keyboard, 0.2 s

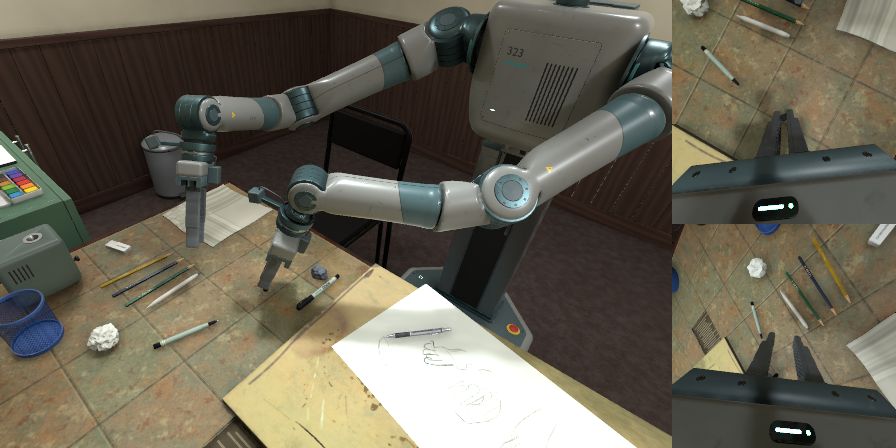R -273 510 591, -5 89 -45, -10 44 89, 34. L -122 586 554, -36 93 2, 8 0 100, 11. Camera 632, 3 61 79, 100 -6 0

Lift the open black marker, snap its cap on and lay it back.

R> d2 f6 s17 i2 q3 j2 L> d10 r30 s2 k3 e5 j3 x11
